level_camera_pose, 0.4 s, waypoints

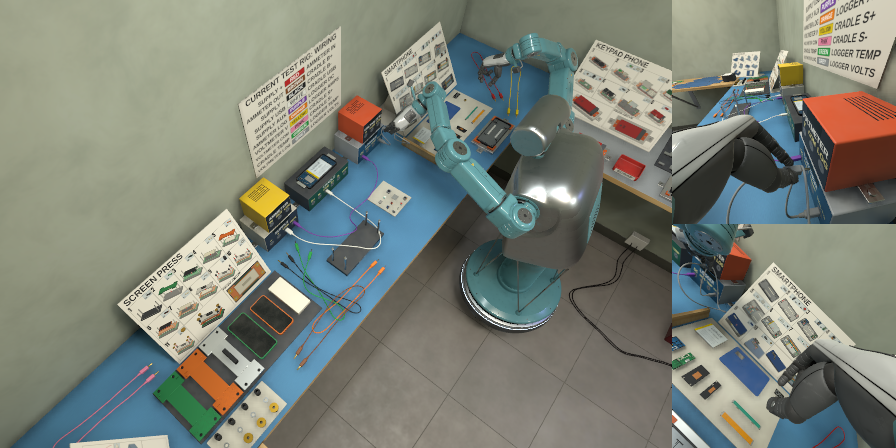R 591 1253 1456, -2 100 -3, -83 0 56, 11, tips 15 28 124, 15 65 125, 6 44 75. L 193 1327 1274, -52 81 28, 48 0 88, 0, tips 13 -34 125, 16 -55 126, 7 -45 63. Base. Camera 1474, -1 85 53, 100 1 0
R648813614498600497417500556011t500500500i500500500m500500500 L548832569448581528548500588000t500500500i500500500m500500500 B500500500

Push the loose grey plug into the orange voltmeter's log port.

R648813614498600496417500557011t500499500i500501499m500500499 L550832566453583529554501584000t503488497i502512496
